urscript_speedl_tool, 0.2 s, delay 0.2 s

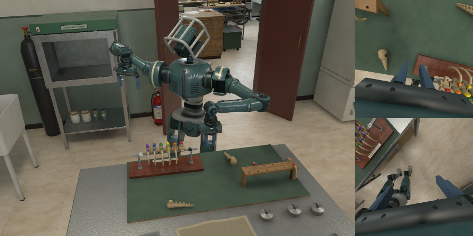R -316 665 1608, 0 100 0, -93 0 36, 110. L 145 871 1267, 0 100 -3, -99 0 -14, 28. Base. Camera 1079, -2 49 87, 100 3 0

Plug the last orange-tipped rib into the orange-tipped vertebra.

speedl(in_tool([0.000, 0.000, 0.000, 0.00, 0.00, 0.00]), a=5) # right
rq_move(0) # right
speedl(in_tool([0.074, -0.263, 0.029, 0.00, 0.00, 0.00]), a=5) # left
rq_move(190) # left
set_base([0.000, 0.000, 0.00])
